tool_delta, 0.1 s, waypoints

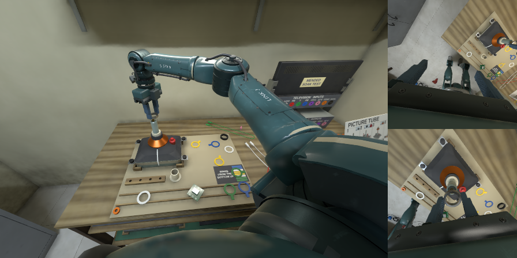R -178 299 482, 0 100 0, 42 0 91, 39. L -416 19 199, 0 100 0, 82 0 57, 110. Base. Head -34 39. Camera 583, 0 62 78, 100 0 0

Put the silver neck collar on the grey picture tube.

R509501518498501500493 L500501500 B500500500 E504500
